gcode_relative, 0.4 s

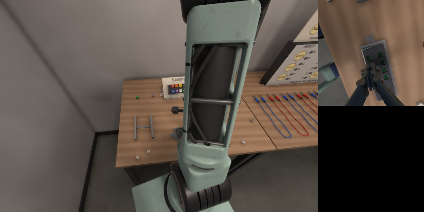R 264 -143 49, 0 0 -100, 97 -24 0, 0. Base. Camera -9 110 665, 61 -22 -76, -34 -94 0

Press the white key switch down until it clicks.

G91 G1 X-12.3 Y-25.7 Z28.4 A0.0 B0.0 C-4.8 S36.0
